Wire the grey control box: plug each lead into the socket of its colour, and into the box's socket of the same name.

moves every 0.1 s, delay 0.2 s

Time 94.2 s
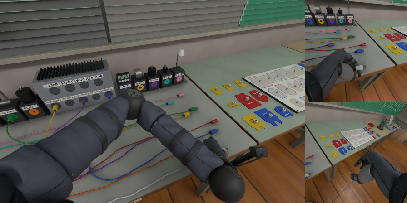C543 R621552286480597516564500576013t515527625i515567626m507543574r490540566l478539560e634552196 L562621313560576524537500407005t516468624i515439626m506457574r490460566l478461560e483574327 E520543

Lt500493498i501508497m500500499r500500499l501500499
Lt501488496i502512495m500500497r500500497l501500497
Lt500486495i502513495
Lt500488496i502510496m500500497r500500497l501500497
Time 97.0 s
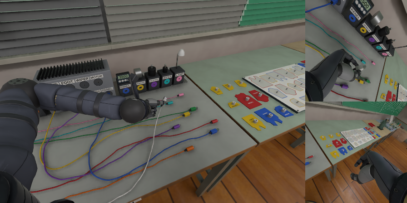C543 R621552286480597516564501576013t515527625i515567626m507543574r490540566l478539560e634552196 L506603360581531550556434450004t515467624i516441625m507456565r490457558l478459552e408563326 E520543

L449501508494490487500
L449502506494490487500
L449503503494490487500
L450503500494490487500
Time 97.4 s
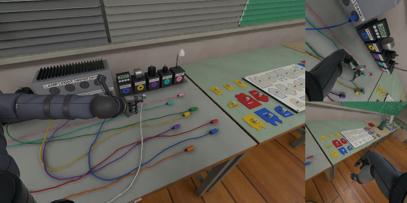C543 R621552286480597516564501576013t515527625i515567626m507543574r490540566l478539560e634552196 L484602365578520560548420464004t516467624i516441625m507456565r490457558l478459553e388563310 E520543

L451504498494490487500
L453505496494489486500
L455507495494489486500
L458508495494490487500
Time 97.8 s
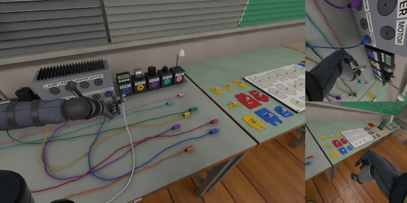C543 R621552286480597516564501576013t515527625i515567626m507543574r490540566l478539560e634552196 L462604366571511570535409479004t516467624i516441625m507456565r490457558l478459553e374558290 E520543

L462509495494490487500e490493468
L466509496494489486500e493497473
L471510499494489486500
L476511501494490487500
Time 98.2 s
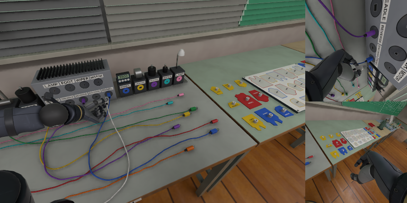C543 R621552286480597516564501576013t515527625i515567626m507543574r490540566l478539560e634552196 L444607364560504580518402492004t516467624i516441625m507456565r490457558l478459553e368553274 E520543

L482512505495492490500
L487511509497495494500
L493507508499497497500
L497502506
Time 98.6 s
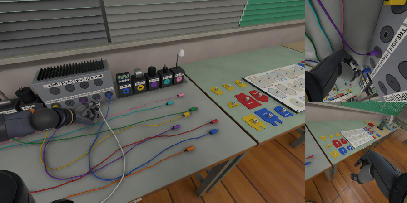C543 R621552286480597516564500576013t515527625i515567626m507543574r490540566l478539560e634552196 L434612366549501587501400501004t516467624i516441625m507456565r490457558l478459553e367553269 E520543

L499499503500500500500
L500500501
hold
hold
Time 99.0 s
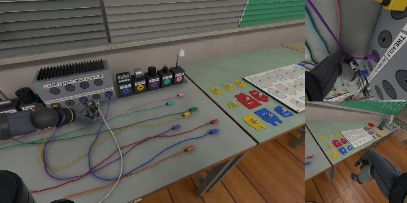C543 R621552286480597516565500576013t515527625i515567626m507543574r490540566l478539560e634552196 L433613368548501588500400501004t516467624i516441625m507456565r490457558l478459553e367553270 E520543

hold
L498499504499502500500
L496498508499503500500
L496499509
L497499507
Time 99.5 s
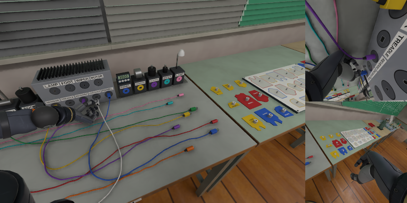C543 R621552286480597516564500576013t515527625i515567626m507543574r490540566l478539560e634552196 L432612369550502587500400502004t516467624i516441625m507456565r490457558l478459553e367552271 E520543

L498499505
L498499504
L498500504
L499500504
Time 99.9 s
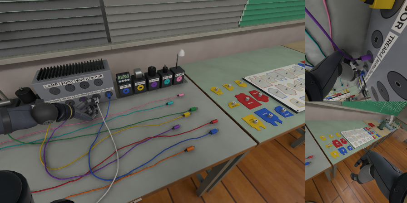C543 R621552286480597516564500576013t515527625i515567626m507543574r490540566l478539560e634552196 L431612372550502587500400502004t516467624i516441625m507456565r490457558l478459553e368552272 E520543

hold
L499500502t502493498i501507498l501500500
Lt502491498i501509498m500500499r500500499l501500499
Lt503490497i502510497m500500498
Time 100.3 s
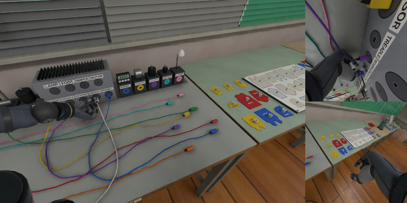C543 R621552286480597516564500576013t515527625i515567626m507543574r490540566l478539560e634552196 L431612373550502586500400502004t515467624i516441625m507456565r490457558l478459553e368552273 E520543

Lt503489497i502512496r500500498l500500499
Lt503488496i502513495
Lt503487496i502513495
Lm500499499
Lt503484494i503517494m500499500
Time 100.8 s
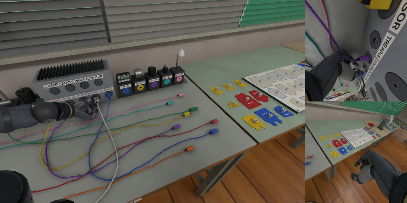C543 R621552286480597516564500576013t515527625i515567626m507543574r490540566l478539560e634552196 L431612373550502586500400502003t516466624i516441625m507456563r490457556l478459551e368552273 E520543

L499499504499500499500t504472488i505528487m500500501r500500501
L498498507498500499500t506465482i508534481
L497498508497500499500i507535480r500499500
L496497509498500499500i508536480m500500499
L497498510498500499500
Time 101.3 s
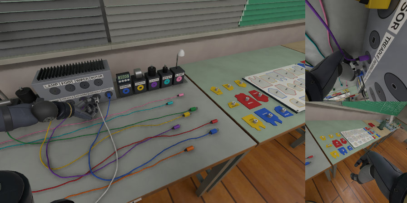C542 R621552286480597516564500576013t515527625i515567626m507543574r490540566l478539560e634552196 L431612373550503586499400504001t515464623i516441625m507455564r490458557l478459551e368551274 E520543

L496497511498499499500r500500499
L495497513498499499500
L495497514498500499500t506467483i508537479
L497497514
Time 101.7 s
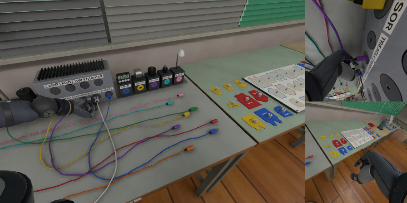C542 R621552287480597517564500576013t515527625i515567626m507543574r490540566l478539560e634552197 L430612375551506586497400508000t514463623i516440625m507455563r490457556l478459551e368551275 E520543

hold
hold
hold
L500498506t507476489i506530486
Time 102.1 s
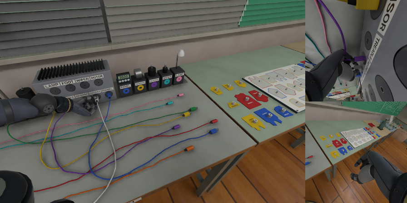C542 R621552287480597517564500576013t515527625i515567626m507543574r490540566l478539560e634552197 L429612376551508586497401511000t510461622i515439626m507455563r490457556l478459551e368551276 E520543

L500499503t502491497i502511497
L500499502t500501500i500499500
Lt500502500i500498500
L500499503t500503500i500498500
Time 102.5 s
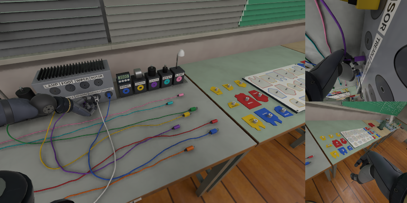C542 R621552286480597516564500576013t515527625i515567626m507543574r490540566l478539560e634552196 L429612376551508586496401511000t511462622i515439626m507455563r490457556l478459551e368551275 E520543

hold
Li500499500
Li500499499
L500499499t501504500i500498499m500500502r500501501l500501501
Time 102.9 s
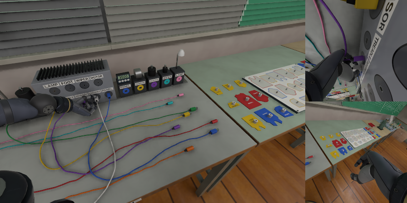C543 R621552286480597516564500576013t515527625i515567626m507543574r490540566l478539560e634552196 L429611376551507586496401510005t511465622i515435626m507455563r490457556l478459551e368551275 E520543

L495499493t502505501m500501506r500500503l500501504
L492496487t503506502m500502507r500501504l500501503
L500486482t503504502m499501507r500503504l501501506
L515477481t502503501m499500505r500502504l501501504
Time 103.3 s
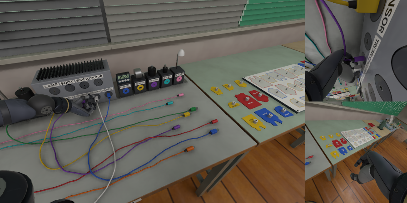C543 R621552286480597516564501576013t515527625i515567626m507543574r490540566l478539560e634552196 L427611373551507586497401510011t513470623i515433625m507457568r490458559l478460554e368549272 E520543

L530476484501501501500m500500502r500502504l501501504
L539481488501502503500m500500502r500500502
L538488493504506507500r500500502
L533493496506509511500m500499502
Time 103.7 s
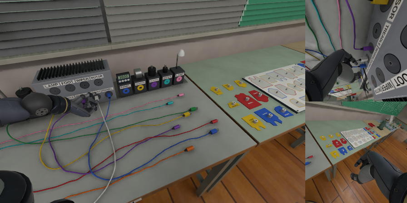C542 R621552286480597516565500576013t515527625i515567626m507543574r490540566l478539560e634552196 L438601367552507585499400509013t514473624i515432625m506457573r490460564l479461559e367548270 E520543

L532496497507511512500r500500502
L533497498507512513500
L535498499508512514500
L537499500508512513500
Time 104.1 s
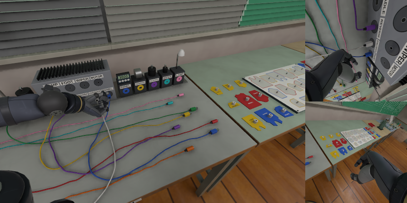C543 R621552286480597516564500576013t515527625i515567626m507543574r490540566l478539560e634552196 L451599365561509579514401500014t514473624i515432625m506456574r490460566l479461560e369551276 E520543

L538500501507511513500
L539500501507511513500
L540501501507511513500
L541502501507511514500
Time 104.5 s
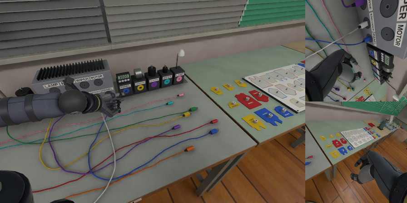C543 R621552286480597516564500576013t515527625i515567626m507543574r490540566l478539560e634552196 L470599365573515567535408483014t514473624i515432625m506456574r490460566l479461560e375559293 E520543

L542502501507512514500e528512538
L542503502508512513500
L541503503508511513500
L541504502507511513500
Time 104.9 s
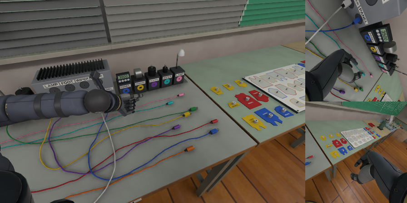C543 R621552286480597516565500576013t515527625i515567626m507543574r490540566l478539560e634552196 L488600365580524555548419465014t514473624i515432625m506456574r490460566l479461560e387565309 E520543

L541504502507511513500
L541505503507511514500
L540505503507511514500
L539505503508512513500
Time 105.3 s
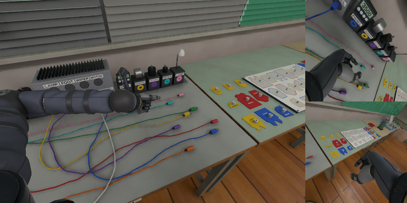C543 R621552286480597516565500576013t515527625i515567626m507543574r490540566l478539560e634552196 L504602365582533546555432451014t514473624i515432625m506456574r490460566l479461560e399568319 E520543

L537506503507512513500e537498518
L536505503507511513500e538493517
L534505503507511513500e536494514
L533505503507511513500
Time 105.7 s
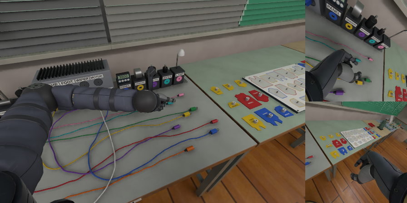C543 R621552286480597516564500576013t515527625i515567626m507543574r490540566l478539560e634552196 L521605366582546536557450434014t514473624i515432625m506456574r490460566l479461560e416570329 E520543

L530505503508511514500
L528505502508512514500
L525506502507512513500
L523505502507511513500
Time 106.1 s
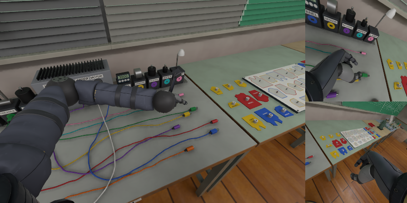C543 R621552286480597516565500576013t515527625i515567626m507543574r490540566l478539560e634552196 L534608367576558528553470420014t514473624i515432625m506456574r490460566l479461560e431567334 E520543

L519505502507511513500
L517505502507511513500
L513505501507511512500
L510505501506510511500
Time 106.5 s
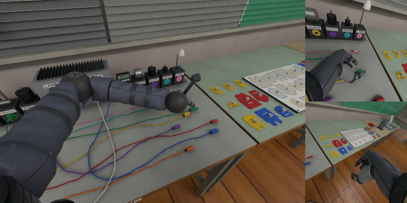C543 R621552286480597516565500576013t515527625i515567626m507543574r490540566l478539560e634552196 L544611368568570522542488410014t514473624i515432625m506456574r490460566l479461560e442564336 E520543

L505506501504506507500
L501505500
hold
L500501500
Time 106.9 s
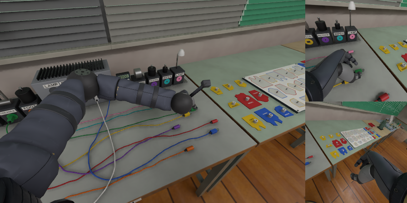C543 R621552286480597516564500576013t515527625i515567626m507543574r490540566l478539560e634552196 L547614368561577520532500405014t514473624i515432625m506456574r490460566l479461560e447562336 E520543

L500501500
hold
hold
hold
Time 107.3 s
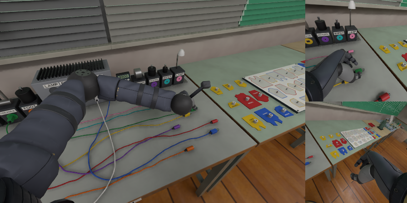C543 R621552286480597516564501576013t515527625i515567626m507543574r490540566l478539560e634552196 L547614368561577521532500405014t514473624i515432625m506456574r490460566l479461560e447563336 E520543

L500506500
L500512500
L500515500
L500513500
L500510500
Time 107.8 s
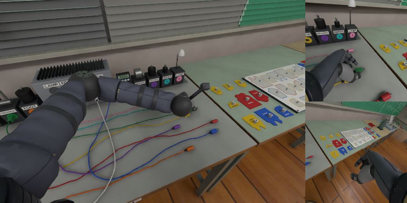C543 R621552286480597516564500576013t515527625i515567626m507543574r490540566l478539560e634552196 L547617368561577520532500405014t514473624i515432625m506456574r490460566l479461560e447564336 E520543

L500507500
L500503500
hold
Lt500497500i500503500
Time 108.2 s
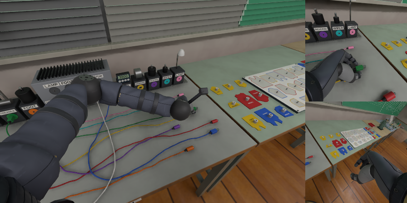C543 R621552286480597516564500576013t515527625i515567626m507543574r490540566l478539560e634552196 L547621369561577521532500405014t515473624i515432625m506456574r490460566l479461560e448567336 E520543

Lt500496500i500504500
Li500504500
Lt499496500i500505500
Lt499497500i500505500
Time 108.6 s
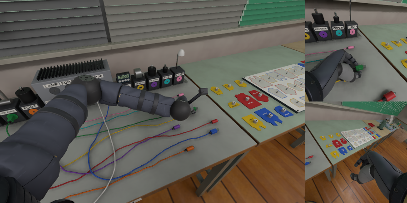C543 R621552286480597516564500576013t515527625i515567626m507543574r490540566l478539560e634552196 L547621369561577520532500405010t516470624i515435625m506456574r490460566l479461560e448567336 E520543

Lt499496500i500505500
Lt499496500i501505500
Lt499500500i500502500
Lt500495498i501507498m500500499r500499499l500500499
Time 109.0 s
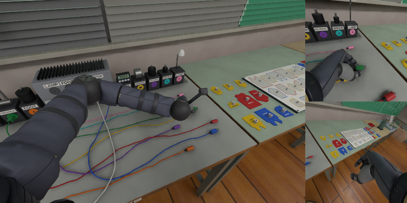C543 R621552286480597516564500576013t515527625i515567626m507543574r490540566l478539560e634552196 L547621369561577521532500405005t516467625i516440626m506456575r490460566l479461560e448567336 E520543

Lt500489496i502512495m500500497r500500497l500500497
Lt500485495i502514494l501500497
Lm500500497r500500497l501499497
Li502513496m500500497r500500497l501499497
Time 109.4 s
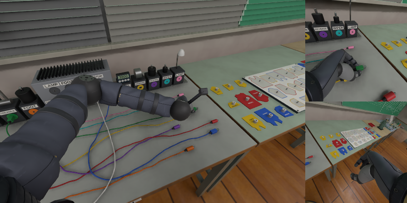C543 R621552286480597516564500576013t515527625i515567626m507543574r490540566l478539560e634552196 L547621368561577521532500405003t516467624i516442625m506456572r490460564l479461557e448567336 E520543

Lt500488496i502511496m500500497r500500497
Lt500486496i502513496m500500497r500500497l500500498
L499500500m500500497r500499497l500500498
L496495501499498498500m500500497l500499498
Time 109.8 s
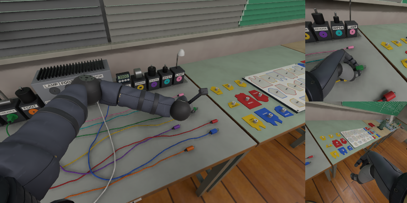C543 R621552286480597516564500576013t515527625i515567626m507543574r490540566l478539560e634552196 L547621368561577520532500405003t516467624i516442625m507456569r490460560l479460554e448567336 E520543

L492490502498496495500m500500497r500499498
L485486503496494491500t501491497i502509497m500500497l500499499
L478485503495491488500t500495498i501506498r499499499l500499499
L472484503494489487500r499498500
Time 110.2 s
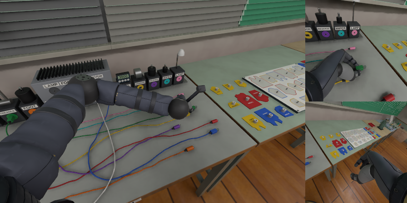C543 R621552286480597516564501576013t515527625i515567626m507543574r490540566l478539560e634552196 L543618369565573521537495407003t516466624i516441626m507456565r490459557l479459552e443566336 E520543

L467484504493489487500l500500501
L462484504493489486500m500500501e459496492
L458484503494490486500
L454484502494490487500
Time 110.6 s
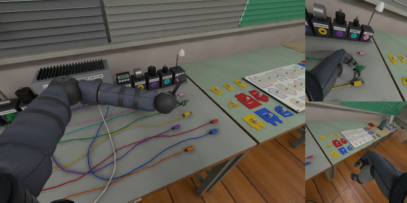C543 R621552286480597516564501576013t515527625i515567626m507543574r490540566l478539560e634552196 L530611371575561526549477416004t515467624i516441625m507456564r490457557l478459552e428566333 E520543

L451485501494490487500
L450486500494490487500
L449488500494490487500t502493498
L449490499494490488500
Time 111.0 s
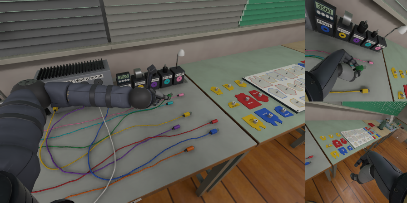C543 R621552286480597516564501576013t515527625i515567626m507543574r490540566l478539560e634552196 L512604372580550533554462425004t515467624i516441625m507456565r490457558l478459552e412566328 E520543

L449491497494490488500
L449493495494491488500
L449493495495491488500t500494499r500501500
L448495494495491489500
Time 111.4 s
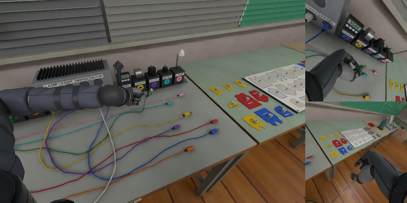C543 R621552286480597516564501576013t515527625i515567626m507543574r490540566l478539560e634552196 L490599371583538541556445438004t517467624i516441625m507456565r490457558l478459552e392564314 E520543

L448497493494491489500
L449498492494491488500
L450499491494490488500
L449502490494490488500
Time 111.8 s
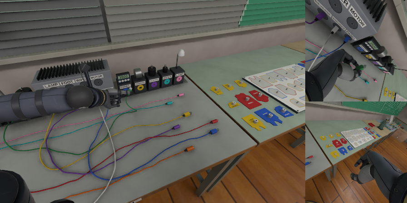C543 R621552286480597516564501576013t515527625i515567626m507543574r490540566l478539560e634552196 L468597369582527550553431450004t517467624i516441625m507456565r490458558l478459552e376559295 E520543

L449504489494490487500e485488451
L450505488494490487500
L451506487494490487500
L453509486494490487500
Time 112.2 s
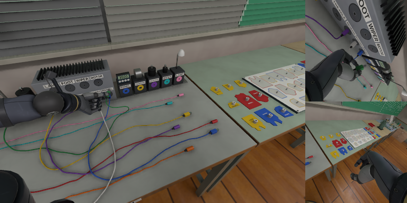C543 R621553286480597516564501576013t515527625i515567626m507543574r490540566l478539560e634552196 L446598365578517560545418465004t517467624i516441625m507456565r490458558l478459552e368552273 E520543

L457511487494490487500
L460512487493490487500
L463513488493489487500
L467513490494489487500e502491486
